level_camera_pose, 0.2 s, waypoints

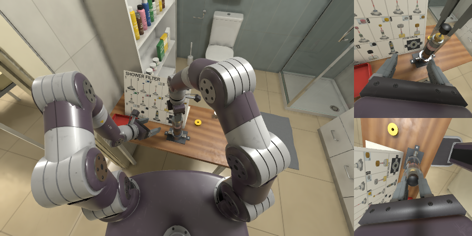R 2 598 414, 0 100 0, 21 0 -98, 29. L -128 634 381, 51 61 60, 76 0 -65, 78. Base. Head 0 56. Camera 820, 0 83 56, 100 0 0
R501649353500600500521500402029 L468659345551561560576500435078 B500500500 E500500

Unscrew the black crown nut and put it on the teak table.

R500650353500600500567500426001 L468658345551561560575501434078 E501495
